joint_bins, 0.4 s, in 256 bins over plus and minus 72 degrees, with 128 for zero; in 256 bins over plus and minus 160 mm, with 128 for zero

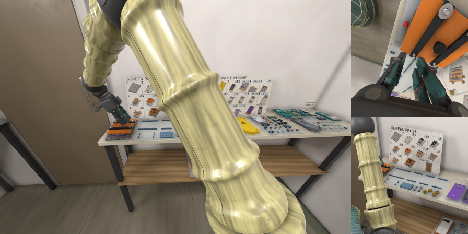R joints 147 -8 10 87 -21 -75 132, 768 -145 100, -15 -40 -90, 93 -36 1, 26. Torso joints 408. Base. Head -35 28. Camera 125 -52 432, 72 -50 -48, -57 -82 0

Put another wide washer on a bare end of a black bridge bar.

140 137 125 154 115 147 116 60 129 128 128 128 128 128
